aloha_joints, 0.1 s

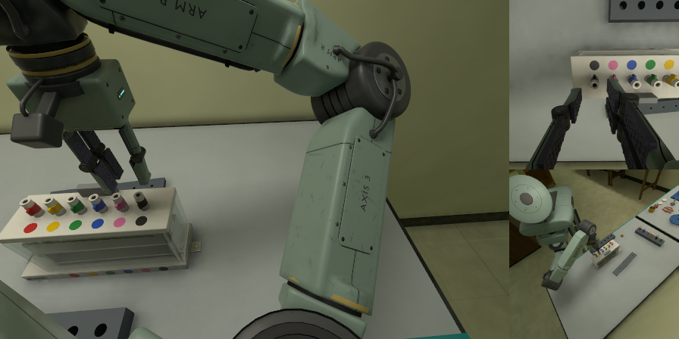R joints -2 113 -51 114 -51 112 -78, 352 300 239, 0 0 -100, -49 87 0, 32. Torso joints 611. Base. Head 26 46. Camera 228 35 482, 62 30 -72, 44 -90 0
[-0.034, 1.969, -0.893, 1.983, -0.884, 1.955, -1.358, 0.27, 0.611, 0.000, 0.000, 0.000, 0.453, 0.803]

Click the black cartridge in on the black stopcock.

[-0.037, 1.971, -0.895, 1.982, -0.884, 1.954, -1.356, 0.27, 0.611, -0.002, 0.002, 0.000, 0.454, 0.803]
